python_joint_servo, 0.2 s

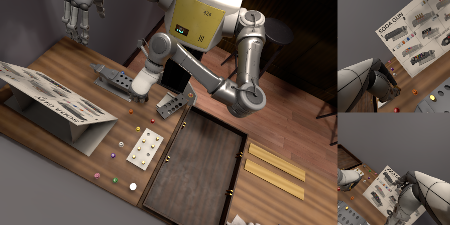R joints 90 81 -42 109 -91 98 -130, 514 -258 374, 0 0 -100, 100 0 0, 104, tips 9 -10 133, 25 112 135, 7 113 135, -11 113 131. L joints 83 28 -68 120 52 -98 92, 560 -88 153, 0 0 -100, -98 19 0, 0, tips 17 -38 134, 17 -61 135, 7 -49 68, -11 -46 60. Torso joints 655. Base. Camera 882 40 766, -46 1 -89, -34 92 19
right.servo_j([1.563, 1.408, -0.733, 1.909, -1.585, 1.713, -2.269])
right.gripper.move(0.104)
right.move_thumb(0.009, -0.010, 0.133)
right.move_index(0.025, 0.112, 0.135)
right.move_middle(0.007, 0.113, 0.135)
right.move_ring(-0.011, 0.113, 0.131)
left.servo_j([1.451, 0.490, -1.186, 2.100, 0.904, -1.713, 1.614])
left.gripper.move(0.000)
left.move_thumb(0.017, -0.038, 0.134)
left.move_index(0.017, -0.061, 0.135)
left.move_middle(0.007, -0.049, 0.068)
left.move_ring(-0.011, -0.046, 0.060)
torso.move(0.655)
base.move(0.000, 0.000, 0.000)

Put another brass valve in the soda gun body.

right.servo_j([1.565, 1.408, -0.733, 1.907, -1.585, 1.714, -2.270])
left.servo_j([1.502, 0.406, -1.184, 2.105, 0.934, -1.739, 1.646])
left.move_thumb(0.018, -0.054, 0.128)
left.move_index(0.020, -0.044, 0.129)
left.move_ring(-0.011, -0.047, 0.061)
torso.move(0.654)
